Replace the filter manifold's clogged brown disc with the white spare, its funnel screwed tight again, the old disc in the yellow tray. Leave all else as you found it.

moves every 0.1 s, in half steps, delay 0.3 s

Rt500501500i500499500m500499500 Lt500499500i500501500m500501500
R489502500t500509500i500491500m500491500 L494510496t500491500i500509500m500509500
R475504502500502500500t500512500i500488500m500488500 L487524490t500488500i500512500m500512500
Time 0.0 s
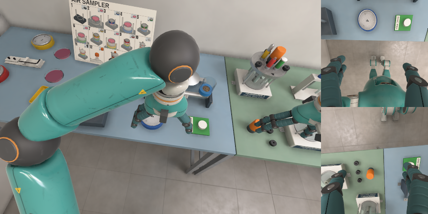C559 R607613300499600500401499515126t500425646i512574647m488574647e633584237 L507597295500600500599500484126t500575645i512426647m488426647e444575275

R452506506t500511500i500489500m500489500 L475542483t500489500i500511500m500511500
R432508510500504500500t500508499i500490499m500490499 L465560474t500492500i500511500m500511500
R419510510500506500500t500506500i500490500m500490500 L459564472t500493500i500511500m500511500
R411510511500506500500t500506500i500496500m500496500 L465558476498500501500t500494500i500511500m500511500
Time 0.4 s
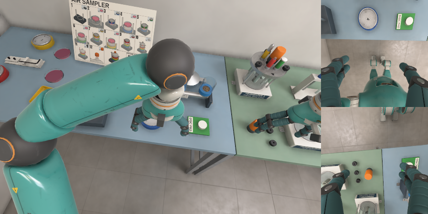C559 R603613301499600500401499516111t500435646i512563647m488563647e632583238 L506601293500600500599500484112t500565646i512436647m488436647e442576275

R409512512500506500500t500506500i500496500m500496500 L475544483t500494500i500509500m500509500
R409512512500506500500t500498500e450484531 L484528488t500494500i500504500m500504500
R408512510500504500500t500506501i500490500m500490500e447482528 L492514492t500493500i500503500m500503500e488500492
R408510510500504500500t500503500i500498500m500498500 Lt500501500i500503500m500503500
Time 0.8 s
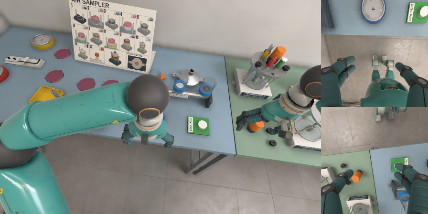C559 R585615303500600500402500520094t500443646i512554647m488554647e625581244 L498614288500600500599500484091t500557646i512449647m488449647e430582275

R419510510500506500500t500506500i500497500m500497500 L500500500t500492500i500511499m500511499
R433510508t500501499i500503500m500503500 Lt500497500i500501500m500501500
R452506506501502502500 Lt500491500i500504500m500504500
R469504505 Lt500500499i500495500m500495500
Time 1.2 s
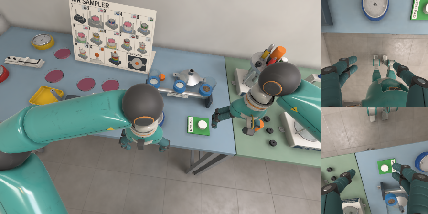C559 R564618306500600500403501524084t500447646i512549647m488549647e613578251 L496616286500600500599500485082t500552646i512453647m488453647e427583273

R486502502t500499500
R496500502500502500500
R500500500
hold
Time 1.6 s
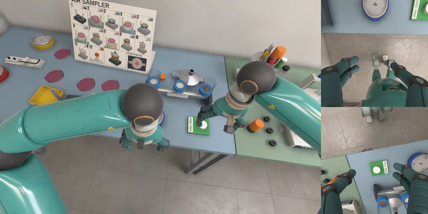C559 R555619307500600500403500526086t500448646i512551647m488551647e606577255 L496617286500600500599500485072t500545646i512457647m488457647e427583274

hold
B504499501
B514497502
B528495504
B541493507
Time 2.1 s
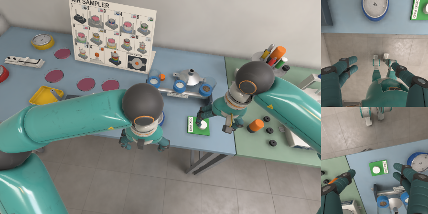C559 R555619307500600500404500526087t500447646i512551647m488551647e605577256 L496617286500600500599500485078t500548645i512453646m488453646e427583274

B550491508
B556490509
B558489510
B557489509
